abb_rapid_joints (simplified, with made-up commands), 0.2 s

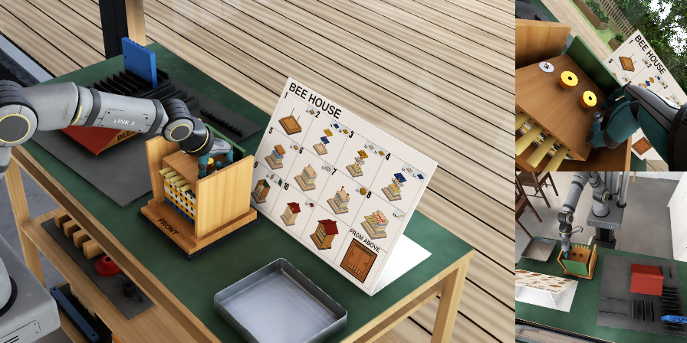R joints 23 21 12 95 8 28 -20, 572 -81 152, -1 0 -100, 100 1 -1, 16, tips 14 20 90, 14 59 91, 5 37 62. Torso joints 513. Base. Camera -183 -1114 1131, 51 61 -60, 77 -64 1
MoveAbsJ [23.5,21.2,12.3,95.4,8.3,28.4,-19.8], v10, fine, tool0;
g_MoveTo 15.5;
Set_thumb [13.9,19.6,90.3];
Set_index [14.4,58.9,91.3];
Set_middle [5.1,36.5,62.1];
Set_torso [513.4];
Set_base [0.0,0.0,0.0];

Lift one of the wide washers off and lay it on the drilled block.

MoveAbsJ [23.5,21.3,12.3,95.4,8.3,28.3,-19.8], v10, fine, tool0;
g_MoveTo 11.4;
Set_thumb [13.9,23.6,90.3];
Set_index [14.4,55.3,91.2];
Set_middle [5.1,36.6,62.4];
Set_base [0.1,0.0,0.0];
